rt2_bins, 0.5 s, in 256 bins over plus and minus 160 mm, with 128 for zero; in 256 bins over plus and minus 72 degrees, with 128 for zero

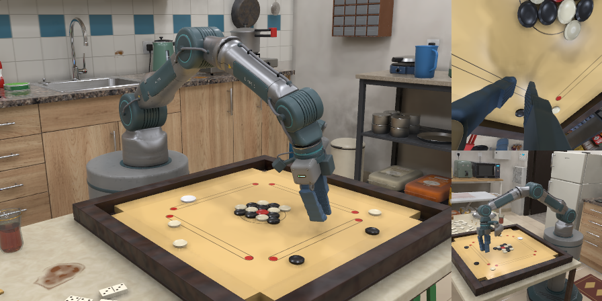R 658 -365 807, 20 21 -96, 19 95 25, 21. Base. Camera 752 -1373 1214, -29 92 -26, 95 30 -2

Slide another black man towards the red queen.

0 218 124 131 125 110 107 196 128 128 128
